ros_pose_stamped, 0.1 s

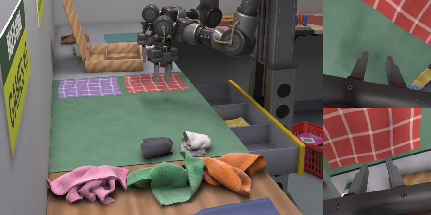R 347 -275 874, 5 0 -100, 99 -13 5, 36. L 378 33 875, 4 1 -100, -99 -16 -5, 35. Base. Camera 892 1828 1437, -26 -90 -34, -96 28 -1
right_pose: {position: {x: 0.3469, y: -0.2748, z: 0.8740}, orientation: {x: 0.752, y: 0.659, z: 0.018, w: 0.016}}
right_gripper: {position: 0.0355}
left_pose: {position: {x: 0.3779, y: 0.0327, z: 0.8750}, orientation: {x: -0.760, y: 0.650, z: -0.014, w: 0.018}}
left_gripper: {position: 0.0346}
base: {forward: 0.0000, left: 0.0000, turn_left: 0.000}

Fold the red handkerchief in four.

right_pose: {position: {x: 0.3581, y: -0.2613, z: 0.8738}, orientation: {x: 0.741, y: 0.671, z: 0.021, w: 0.019}}
left_pose: {position: {x: 0.3779, y: 0.0306, z: 0.8754}, orientation: {x: -0.758, y: 0.651, z: -0.014, w: 0.018}}
base: {forward: -0.0011, left: 0.0000, turn_left: -0.035}
